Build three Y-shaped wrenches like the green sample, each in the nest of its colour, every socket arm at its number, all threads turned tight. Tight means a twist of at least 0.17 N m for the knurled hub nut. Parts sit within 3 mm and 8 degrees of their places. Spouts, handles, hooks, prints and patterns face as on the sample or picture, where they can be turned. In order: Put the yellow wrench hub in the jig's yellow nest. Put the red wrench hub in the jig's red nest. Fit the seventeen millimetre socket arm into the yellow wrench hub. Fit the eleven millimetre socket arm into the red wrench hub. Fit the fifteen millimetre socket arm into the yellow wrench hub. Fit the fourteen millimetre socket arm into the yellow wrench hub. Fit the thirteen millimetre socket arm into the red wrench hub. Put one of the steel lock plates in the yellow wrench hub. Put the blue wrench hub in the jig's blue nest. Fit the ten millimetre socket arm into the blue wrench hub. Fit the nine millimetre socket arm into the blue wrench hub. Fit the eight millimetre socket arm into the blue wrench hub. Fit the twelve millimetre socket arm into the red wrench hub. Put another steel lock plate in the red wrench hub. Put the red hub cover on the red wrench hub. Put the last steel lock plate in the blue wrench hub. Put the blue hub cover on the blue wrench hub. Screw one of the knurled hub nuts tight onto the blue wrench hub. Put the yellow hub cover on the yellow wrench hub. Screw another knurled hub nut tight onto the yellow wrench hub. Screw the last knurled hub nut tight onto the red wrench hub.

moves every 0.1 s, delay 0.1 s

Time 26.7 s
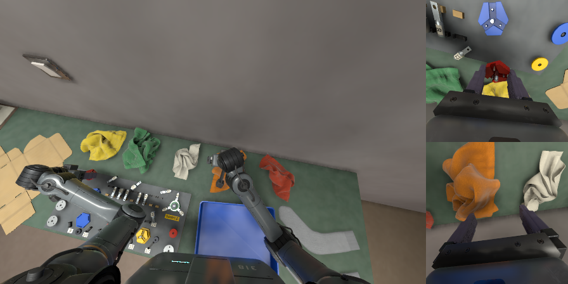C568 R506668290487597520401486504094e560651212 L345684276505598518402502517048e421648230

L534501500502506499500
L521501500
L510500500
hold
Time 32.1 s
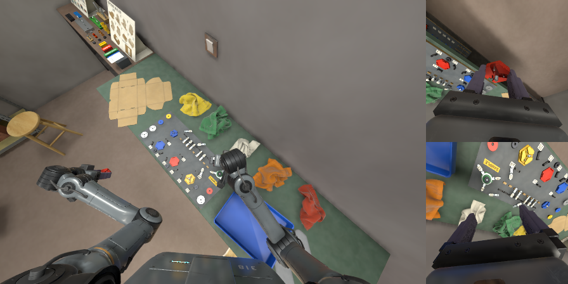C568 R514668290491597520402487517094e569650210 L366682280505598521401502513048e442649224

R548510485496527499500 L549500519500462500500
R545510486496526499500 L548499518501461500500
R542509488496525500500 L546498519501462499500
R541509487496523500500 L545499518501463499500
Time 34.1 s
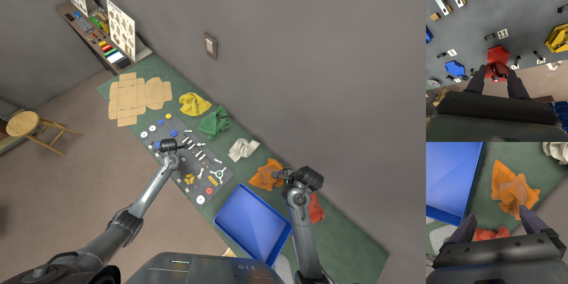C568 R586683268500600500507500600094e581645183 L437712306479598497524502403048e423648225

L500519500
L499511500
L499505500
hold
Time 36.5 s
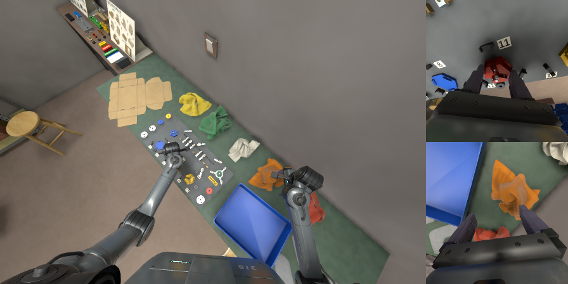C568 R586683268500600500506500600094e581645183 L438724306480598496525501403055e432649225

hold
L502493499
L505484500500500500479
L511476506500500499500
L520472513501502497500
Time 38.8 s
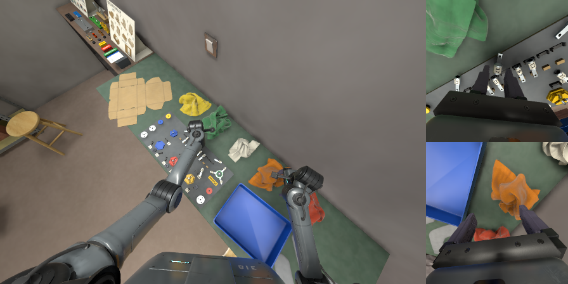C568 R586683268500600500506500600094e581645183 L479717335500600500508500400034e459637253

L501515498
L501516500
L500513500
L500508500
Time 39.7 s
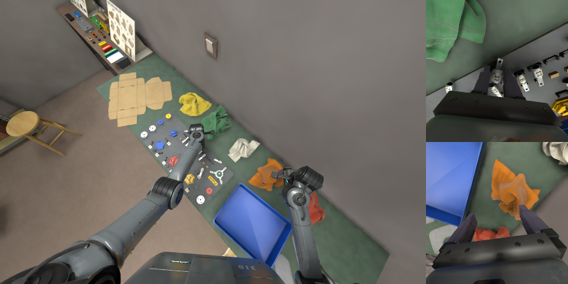C568 R586683268500600500506500600094e581645183 L479725335500600500509500400031e460634256

hold
hold
hold
hold
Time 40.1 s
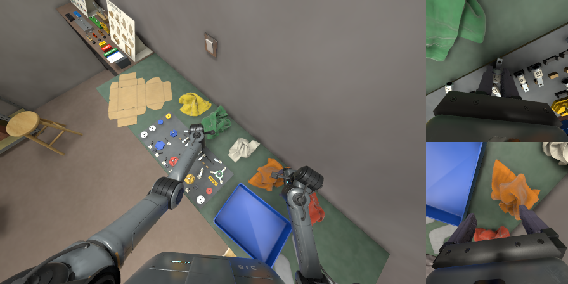C568 R586683268500600500506500600094e581645183 L479725335500600500510500401021e461634256

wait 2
L500493500500501500500
L499485499500503500500
L498476495500510500500
L498469489500521500500
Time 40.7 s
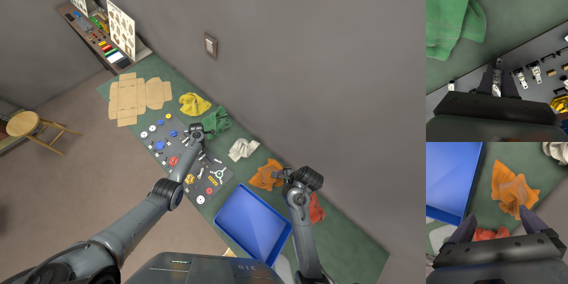C568 R586683268500600500506500600094e581645183 L479722335500600500508500400021e460636254

L497470482500534500500
L496475477500544500500
L495486474499550500500
L495495473499552500500
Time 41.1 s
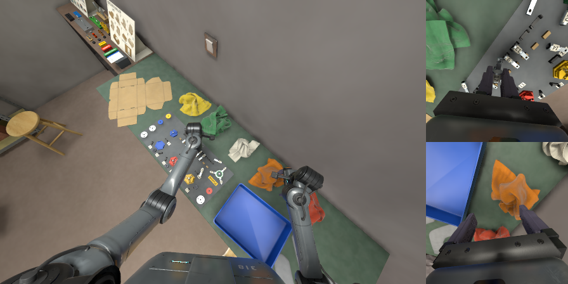C568 R586683268500600500506500600094e581645183 L478709328500600501461501408021e451643242

L495500473499552500500
L495501474500551500500
L495500474500551500500
L495500474499551500500
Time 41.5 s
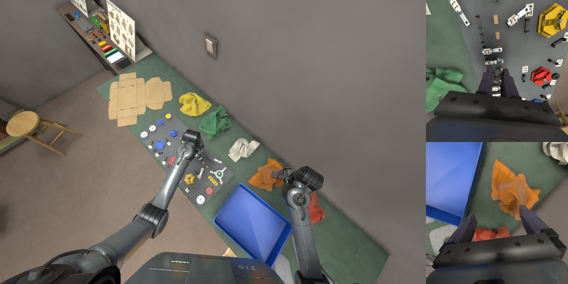C568 R586683268500600500506500600094e581645183 L476708316500600500406500465021e445648231

L496500474499551500500
L496500475500552500500
L495500474500552500500
L494500474500551500500
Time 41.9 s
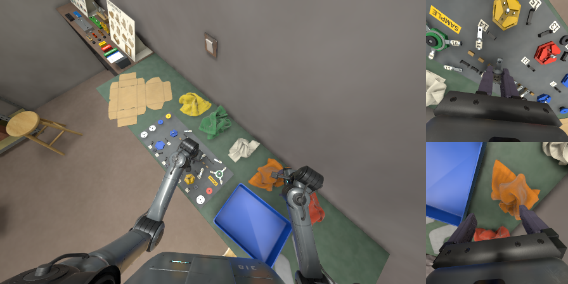C568 R586683268500600500506500600094e581645183 L474708304500600500410500543021e442650220

L495500474499551500500e503501483
L496500474499551500500e506500485
L496500475500551500500
L495501474500551500500
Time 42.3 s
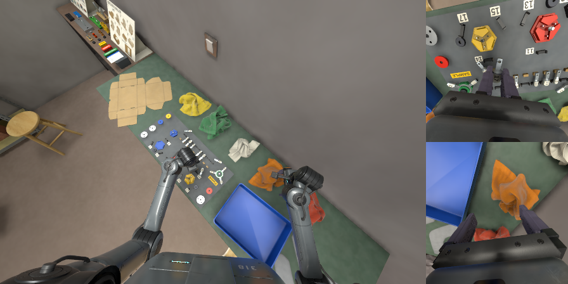C568 R586683268500600500506500600094e581645183 L471708292500600500467500594021e442650212

L495501474499552500500
L496500474499552500500
L496500474500551500500e501498479
L495500474500550500500e494498476
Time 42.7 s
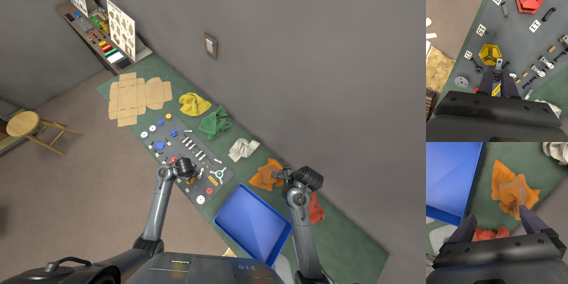C568 R586683268500600500506500600094e581645183 L470708281500600500545500589021e444650204

L495500476500547500500e492497477
L497501480500541500500e490497482
L498506487500528500500e482499491
L499513493500516500500e473500502
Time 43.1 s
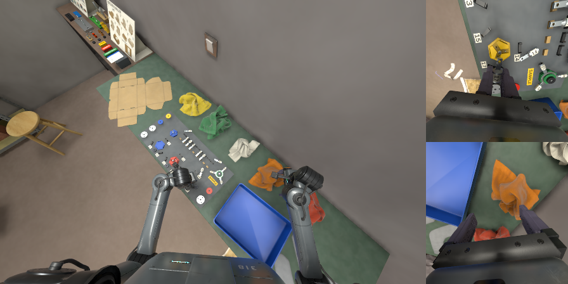C569 R586683268500600500506500600094e581645183 L468708270500600500592500538021e441648194

L499520497
L500524500
L500520501500500499500
L500513500
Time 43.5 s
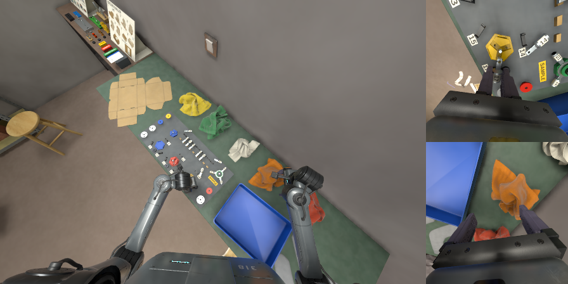C568 R586683268500600500506500600094e581645183 L467717268500600500597500524021e425648199

L500506499
L500502500
hold
hold
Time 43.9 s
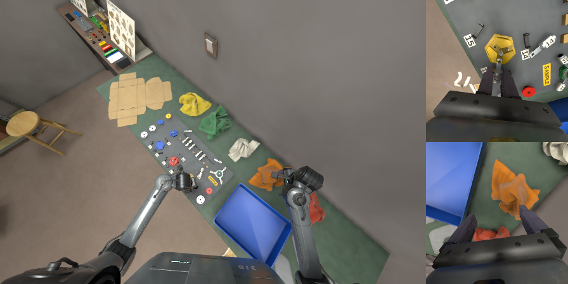C568 R586683268500600500506500600094e581645183 L467720268501600500597499524021e419648202

hold
L500502500
L500504500
L500506500500501500500
L500507500
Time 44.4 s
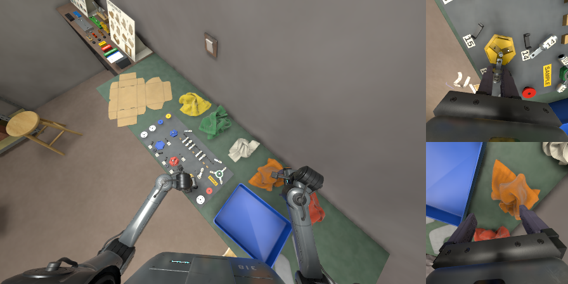C568 R586683268500600500506500600094e581645183 L467721268501600500597499524021e418648203

L500506500
L500503501
L500501500
hold
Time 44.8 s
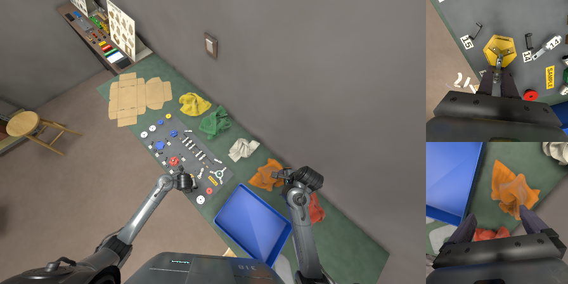C568 R586683268500600500506500600094e581645183 L467724268501600500597499523021e416647205

hold
L500501500500500501510
L500501500500500501508
hold
hold
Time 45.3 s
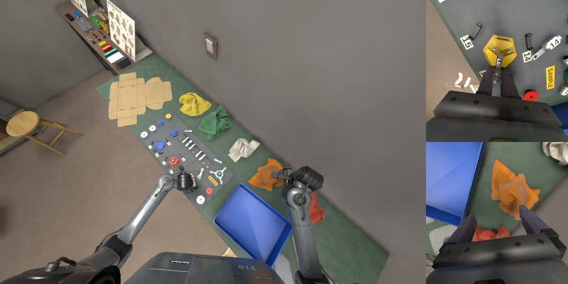C568 R586683268500600500506500600094e581645183 L467724268500600500597500523021e416647205

hold
L499500500
hold
hold
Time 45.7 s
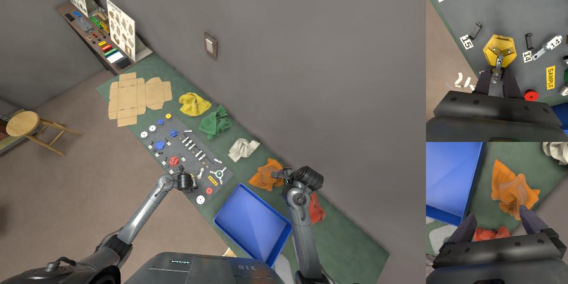C568 R586683268500600500506500600094e581645183 L467724268500600500597500523029e416647206

hold
L501494500
L503486502500498500500
L511477509500493499500
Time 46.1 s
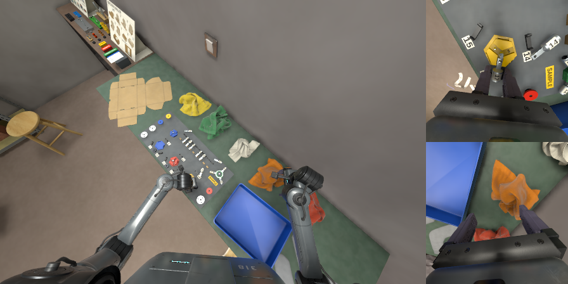C568 R585683268500600500506500600094e581645183 L467722268500600500597500524029e416647205

L520472517500488500500
L531477525500482500500
L539486533500477500500
L542493538500474501500
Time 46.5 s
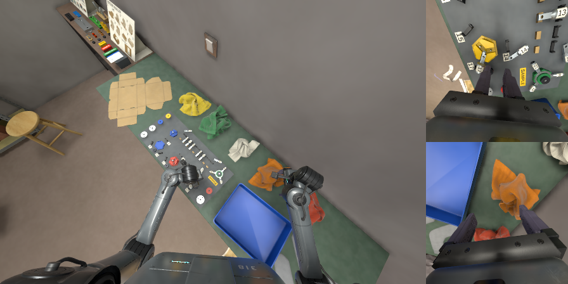C569 R586683268500600500506500600094e581645183 L480712279501600500587499549029e438650207

L543497538500473501500
L544499538500473500500
L543500537500473499500
L540500534501475499500
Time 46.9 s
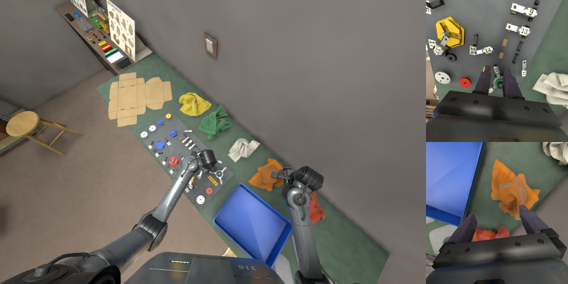C568 R586683268500600500506500600094e581645183 L497711294500600499563501577029e445649222

L535501529501479500500
L523507520500486500500
L513512511500492499500
L504513504
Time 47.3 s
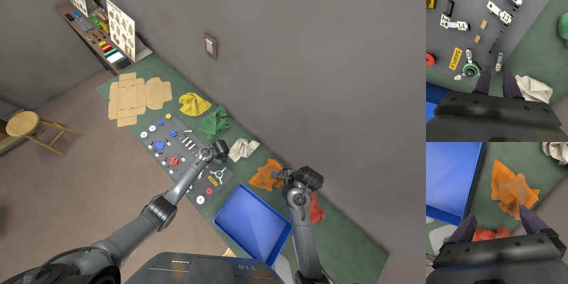C568 R586683268500600500506500600094e581645183 L510714306500600499539500592029e454644239

L501510500
L500505500501500500500
L500502500
hold
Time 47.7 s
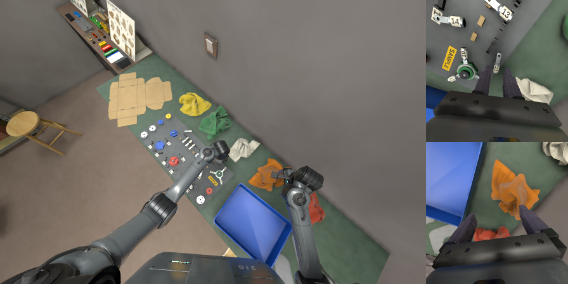C568 R586683268500600500506500600094e581645183 L511717306500600500538500593029e453644241

hold
hold
L500506500
L501512500
L500516500
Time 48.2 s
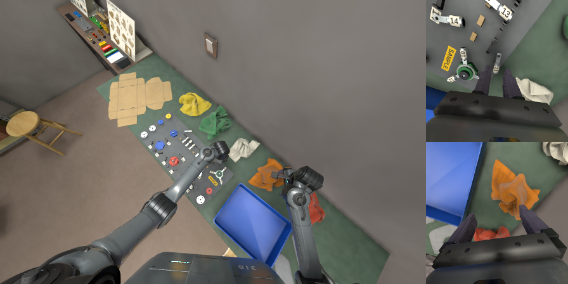C568 R586683268500600500506500600094e581645183 L511718306500600500538500592029e453644241

L500518500
L500515500
L500509500
hold
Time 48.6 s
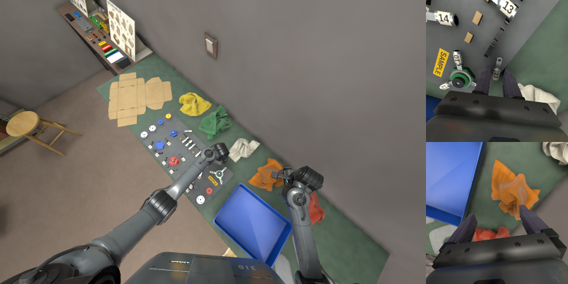C568 R586683268500600500506500600094e581645183 L511725306500600500538500592029e453643244

L500501500
L500500500500500500471
hold
hold
hold
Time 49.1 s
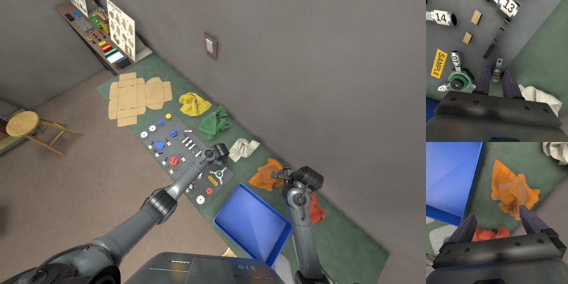C568 R586683268500600500506500600094e581645183 L511726306500600500538500592029e453642244

hold
hold
hold
hold
L499493500
